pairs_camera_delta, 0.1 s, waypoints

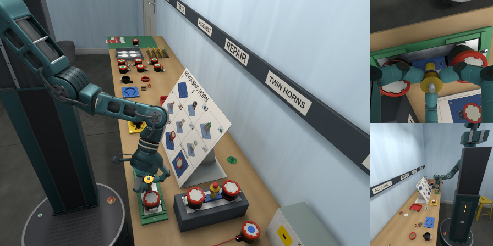R -120 199 765, -5 75 66, 42 -58 70, 24, tips 0 -20 135, 18 10 135, -17 10 135. Base. Camera 685, 8 -79 -60

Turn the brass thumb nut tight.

rotation rx=-3.8 ry=+41.2 rz=+31.5 grip=-15 thumb thumb_x=+0 thumb_y=+6 thumb_z=-3 index index_x=-9 index_y=-5 index_z=-5 middle middle_x=+8 middle_y=-5 middle_z=-5 | base forward=+1 left=+0 turn_left=+0.0
